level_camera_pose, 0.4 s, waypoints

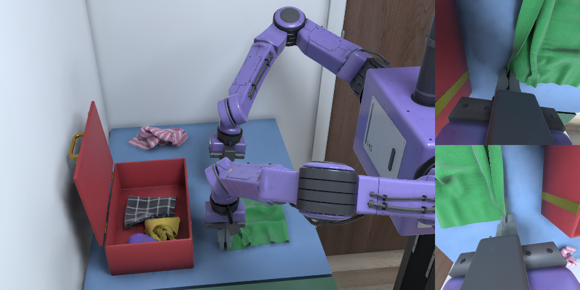R 1 833 1054, -13 99 -1, -99 -13 -10, 2. L 4 876 832, 0 100 0, 100 0 4, 7. Base. Camera 890, -1 57 82, 100 2 0
R500708513487599499401487490002 L501719458500600500600500504007 B500500500

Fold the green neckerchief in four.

L502719458500600500600500504009
